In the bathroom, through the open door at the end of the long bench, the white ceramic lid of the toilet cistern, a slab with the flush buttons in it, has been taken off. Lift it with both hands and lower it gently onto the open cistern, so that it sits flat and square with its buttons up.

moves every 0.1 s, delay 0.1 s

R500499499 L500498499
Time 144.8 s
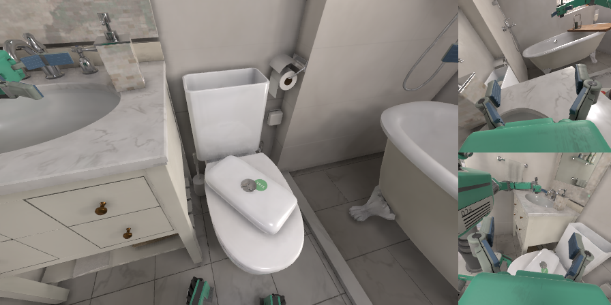C545 R578521304401507512513502599116e660519218 L418535338598508516515509402116e340549250

R500496499 L500496499
R501490499e500491501 L501490499e500490501
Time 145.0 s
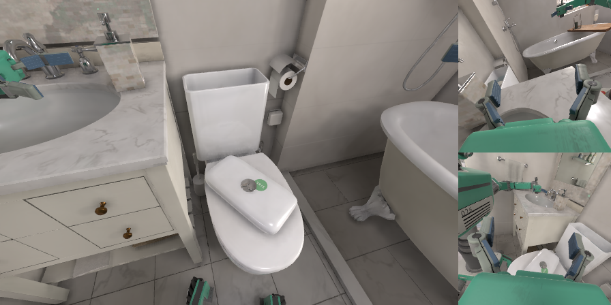C545 R578521304401507512513502599116e660519218 L418535338598507516515509402116e340549250

R501482498e500482501 L501481498e500481501
R500476498e500476501 L501474498e500476501
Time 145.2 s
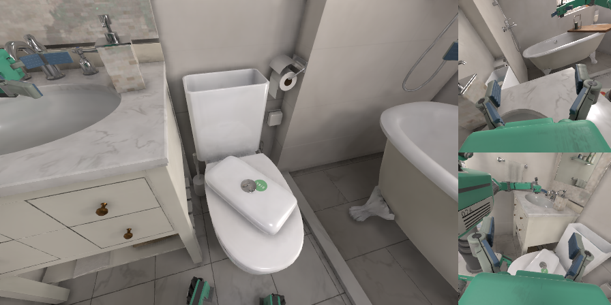C545 R579520305401507512513502599116e660520218 L418535338598507516515509402116e340550251

R500472498e499475501 L500472499e500475502
R501473499e499477501 L500473499e500476502
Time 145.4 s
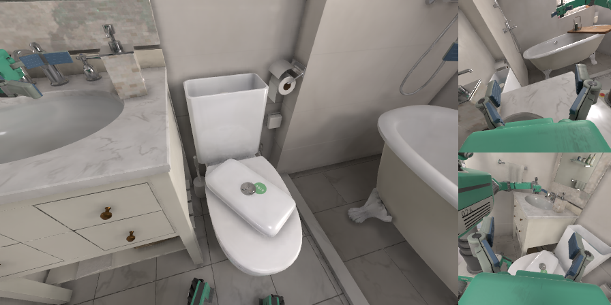C545 R578520304401507512513502599116e660520218 L418534338598507516515509402116e340551251

R501478499e500479501 L500478499e500479501
R500480499e500479501 L501479499e500479501
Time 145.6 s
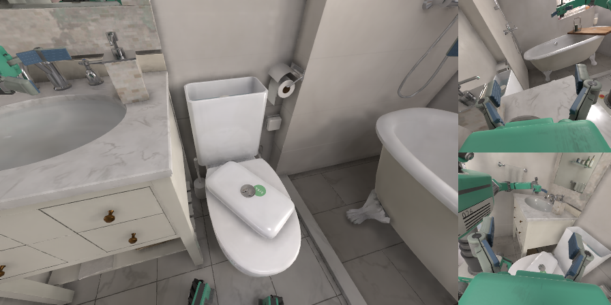C545 R579519304401507512513502599116e660519217 L418533338598508516515509402116e340550251

R500479499e500479501 L501478499e500479501
R500480499e500480501 L500480498e500479500
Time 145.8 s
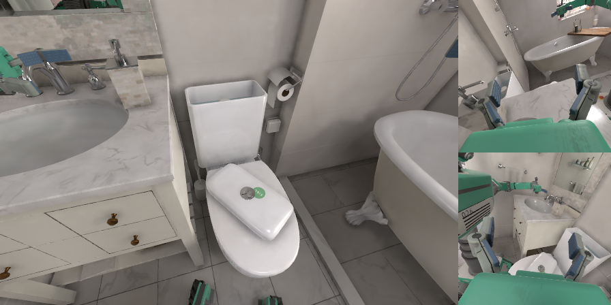C545 R578519304401507512513502599116e660519218 L418533338598508516515509402116e340550251

R501486498e500482501 L500486498e500481499
hold
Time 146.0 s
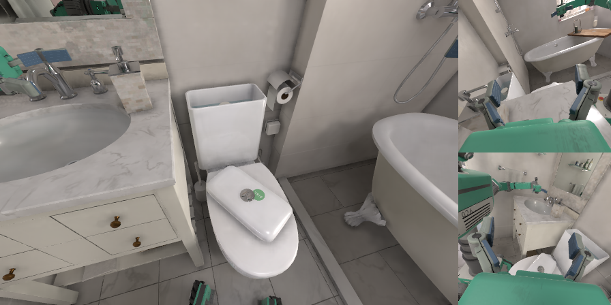C545 R578520304401507512513502599116e660519218 L418534338598508516515509402116e340550251

R501498499 L501498499
hold
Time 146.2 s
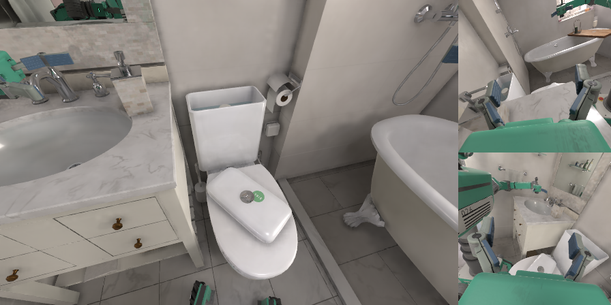C545 R578521304401507512513502599116e660518217 L418535338598508516515509402116e340549250

hold
hold
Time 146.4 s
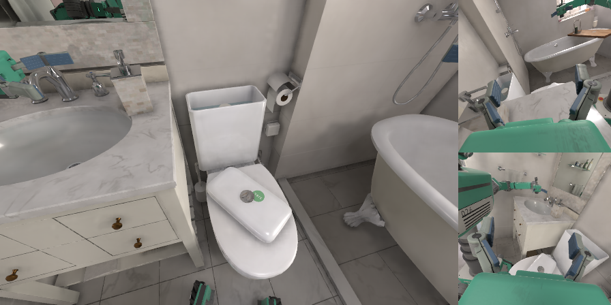C545 R579521304401507512513502599116e660518217 L418535338598507516515509402116e340549250

B500499501
B503492507
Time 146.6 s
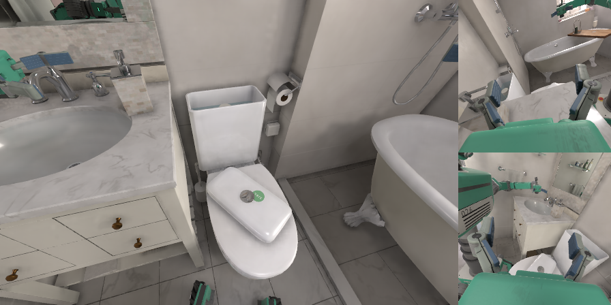C545 R579521304401507512513502599116e660518218 L418535338598507516515509402116e340549250

B507481517
B511469528
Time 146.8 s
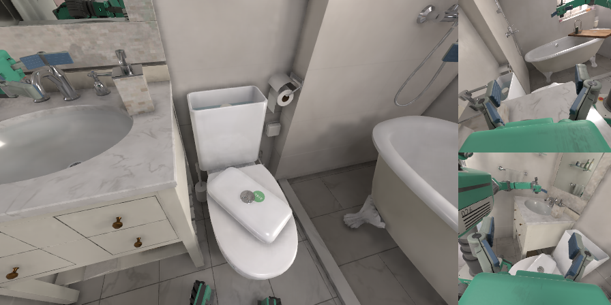C545 R579520304401508512513502599116e661518216 L418535338598507516515509402116e340549251

B515459537
B519450545
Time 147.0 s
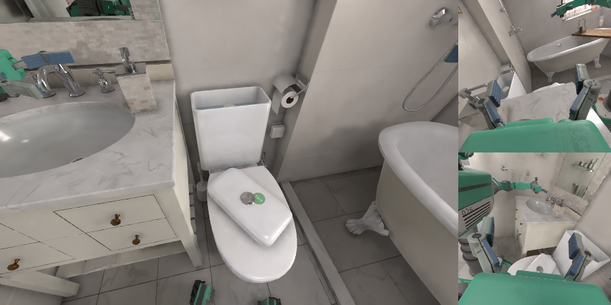C545 R580520304401508513513502599116e661519214 L419535338599507516515509402116e341549252

B522444552
B523442555
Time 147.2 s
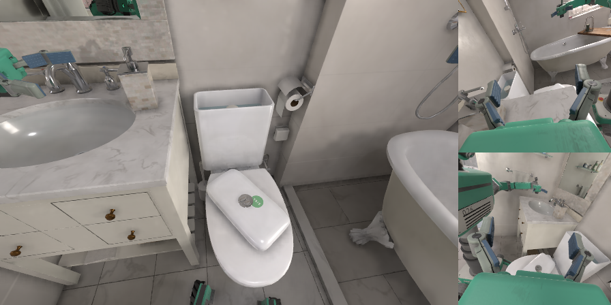C545 R580521304401507513513502599116e659519213 L420535338598507516515509402116e339548253

B524441557
R497498499 B523442555
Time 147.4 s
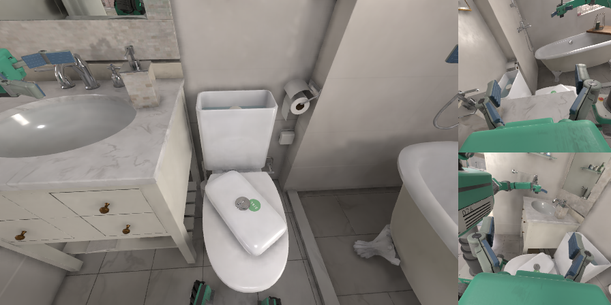C545 R580521304401507512513502599116e657519213 L419534338598508516515509402116e337549254

B522446552
B520451547
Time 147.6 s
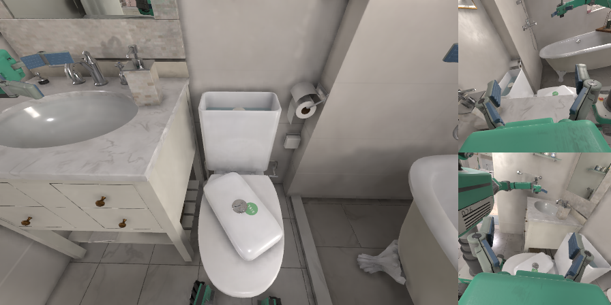C545 R579521304401507512513502599116e657519214 L418535338598508516515509402116e337549253

B517458540
B512467531
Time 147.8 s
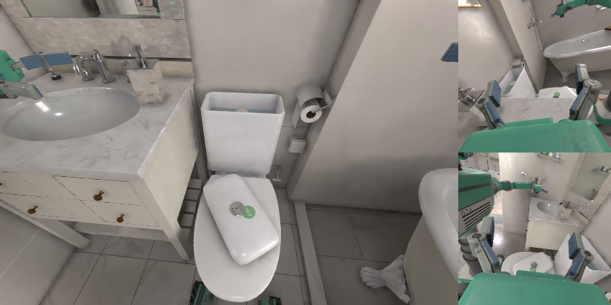C545 R578521304401507512512502599116e657518215 L417535338598508516515509402116e336549252

B508478521
B504490510
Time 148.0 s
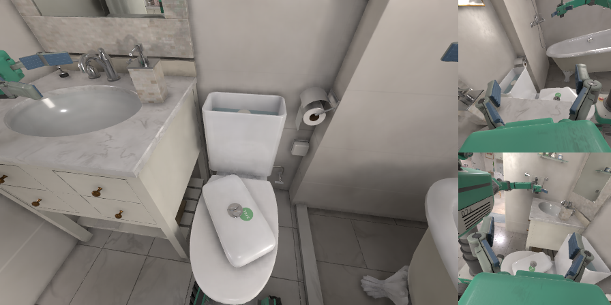C545 R578521304401506512512502599116e657518216 L417534338598508516515509402116e336549251

hold
hold
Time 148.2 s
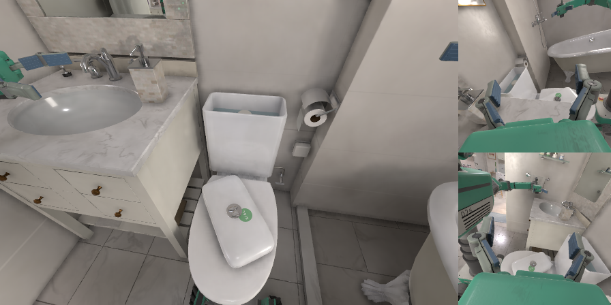C545 R577521305401507512512502599116e658518218 L416534338598508516515509402116e337549250

hold
hold
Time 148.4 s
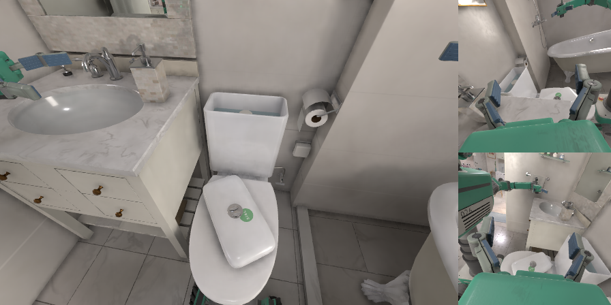C545 R577521304401507512512502599116e660518218 L417535338598507516515509402116e339550250

hold
hold
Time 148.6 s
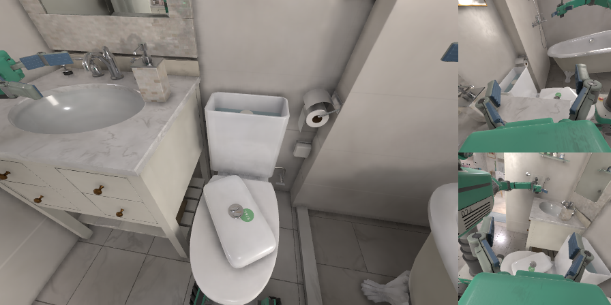C545 R578521304401507512513502599116e660518218 L418535338598507516515509402116e340549250

hold
hold
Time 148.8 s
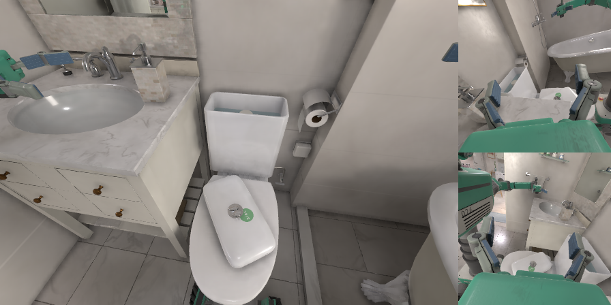C545 R578521304401507512513502599116e660518217 L418535338598508516515509402116e339549250

hold
R495506499503500500500 L512505504504499502500
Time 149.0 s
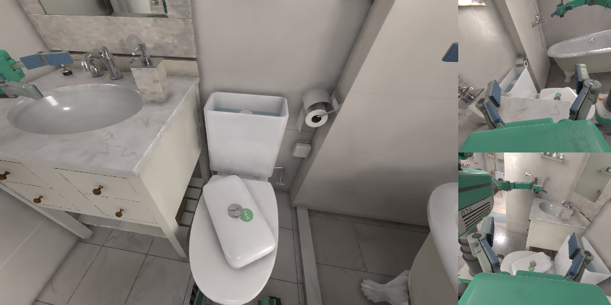C545 R578521304401507512513502599116e660518217 L418535338598508516515509402116e340549250

R489514499506499499500 L525511510509498503500
R485522499507499498500 L537515514512497504500
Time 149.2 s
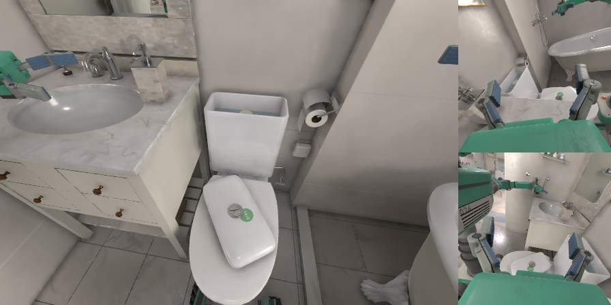C545 R577523304401507512512499599116e660519218 L421537340598509517516513402116e340548251

R481527499508499498500 L543517517514496504500
R479530498507500498500 L548517518513496504500
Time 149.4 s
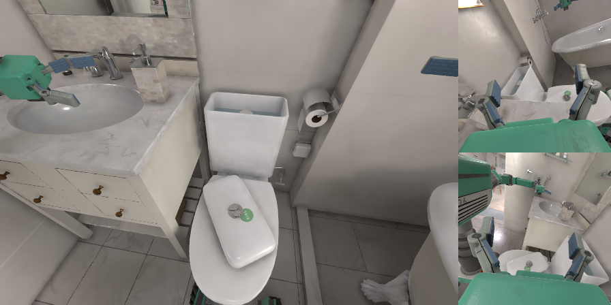C545 R573528304401508512511494599116e660519219 L430540343598509520517523404116e340544255

R478531498505500498500 L549517519512495503500
R478531498503500499500 L550516519510494503500
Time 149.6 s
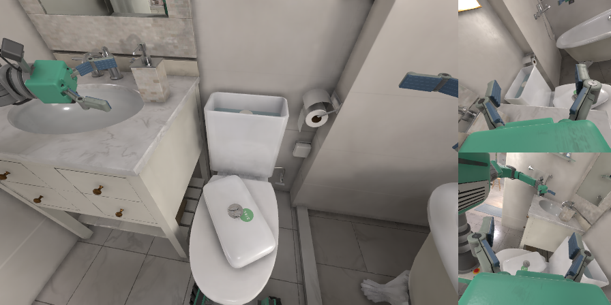C545 R568535304401509512511489599116e660519222 L440544347597510523519532407116e341537261

R478531498502501498500 L549516519508493503500
R478531498500502498500 L549516519507492502500
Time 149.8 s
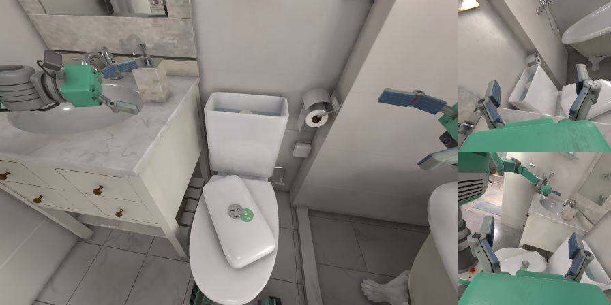C545 R563542304401509512511487598116e660519225 L450548351595510528522539411116e345530269

R478531498498502498500 L549516519505492502500
R479529499496502498500 L546516518503492503500
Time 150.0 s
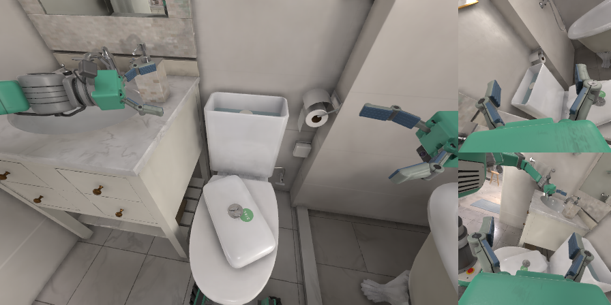C545 R558549304401510514512487598116e659519229 L461552356594510534527544414116e349528278

R480527498496502498500 L542515517502492504500
R480527497495503499500 L541515517501491504500
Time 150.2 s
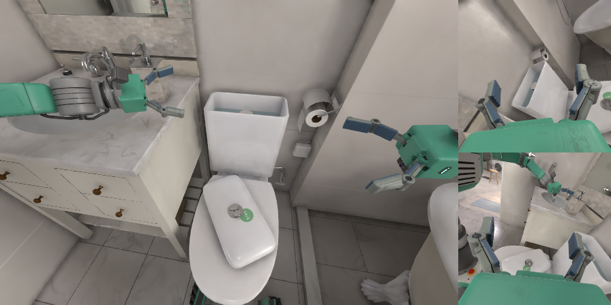C545 R554556304402512515513490599116e658520233 L471555360591512539530546416116e354530287

R478529497494503499500 L544516519500489505500
R478531498492504498500 L546518520499488506500
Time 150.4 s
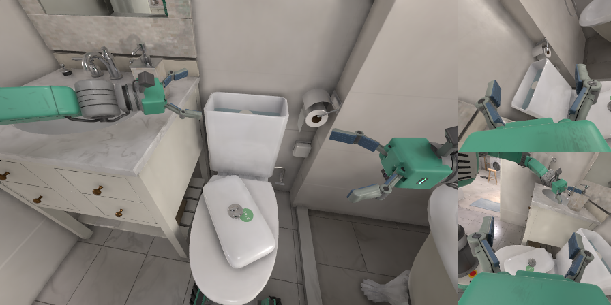C545 R549562303402513516516494599116e657521237 L480559364588515545533547418116e359537294

R477532498491504498500 L547518520498488507500
R478531497491505499500 L547518519497487507500
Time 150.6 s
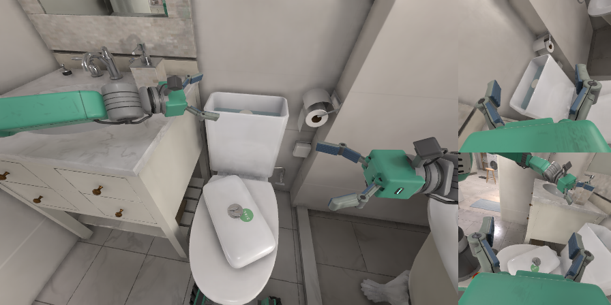C545 R544569303403516518518500598116e656524242 L490564368583520552538548421116e366546302

R478530497491505499500 L548518519497487508500
R478531497491505498500 L548519517496486509500
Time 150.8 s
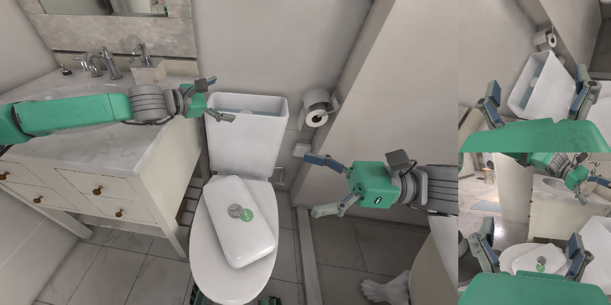C545 R539576303404518520522506597116e655528248 L500568372577526558542548423116e376552309

R478531497490506498500 L548519516496485510500
R478531497490507499500 L548519514496485510500
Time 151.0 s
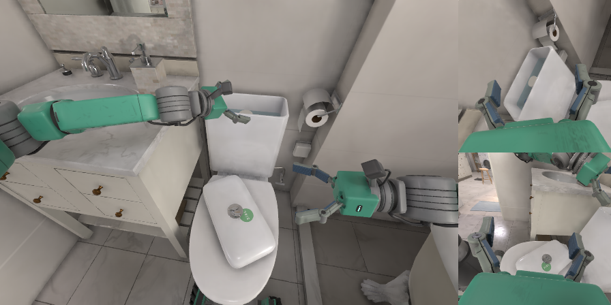C546 R534583302405521522525513596116e653534252 L511573376569533565546549426116e388554316

R478531496490507499500 L548518512495484509500
R478531497489507499500 L546518509495483508500
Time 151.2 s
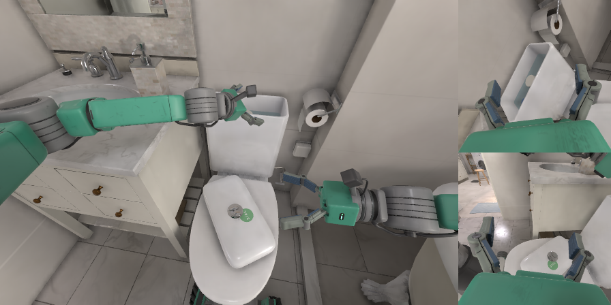C545 R529590302406523525530520593116e652543255 L521577379559540570550551430116e403555322

R477531497489508499500 L544519505495482508500
R477531497490508498500 L541522502495482507500
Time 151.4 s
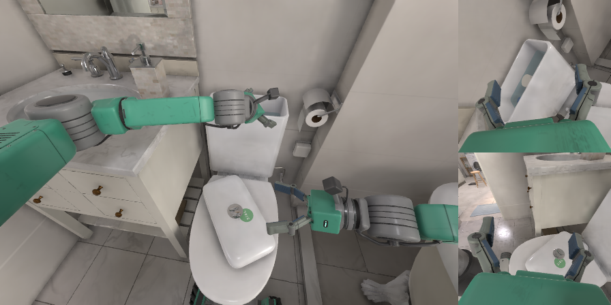C546 R524597301408526528535527590116e650554256 L531582381547546575555551434116e418555325

R477532497490509498500e481559493 L538525498495481505500
R477532498490509498500e477555492 L534531495494481502500
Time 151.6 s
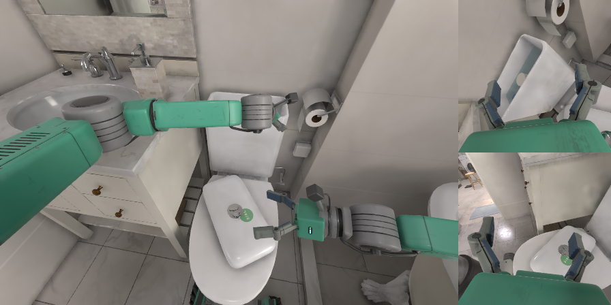C545 R519604301410530531540534585116e646568255 L539587382535551579561551440116e433556326

R476531498490510498500e475552491 L529538492493482499500
R476531497491510497500e473549490 L523544490492484496500
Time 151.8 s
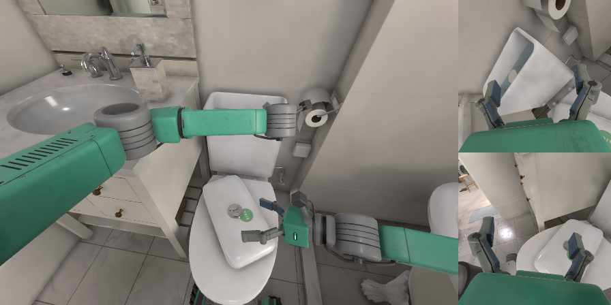C545 R514612300412533534546540580116e641580253 L547594380523555580568549446116e447559323

R476531497491510497500e471545489 L518549489491486493500
R477531497491510497500e469541488 L512551489490488491500
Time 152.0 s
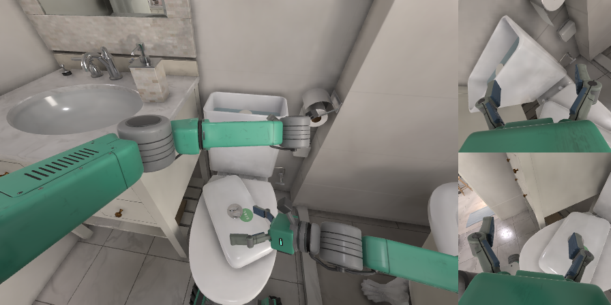C545 R509619300415538538552544573116e635591251 L552604378516560579575544451116e458563319

R476532497491510497500e467538487 L508552488490490489500
R476532497492510496500 L504553488489492487500
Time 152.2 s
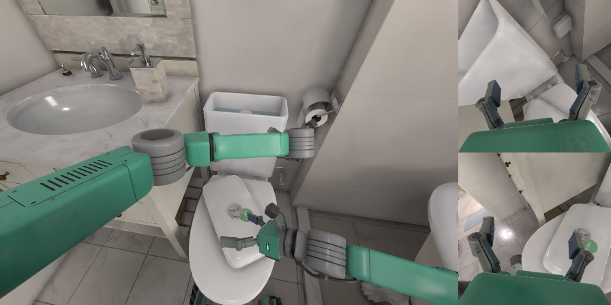C545 R504626299419542541558548566116e628600249 L554616376514564575582535455116e464569315

R476531497492511496500 L502551488489493486500
R477532497492511495500 L500549487489493485500
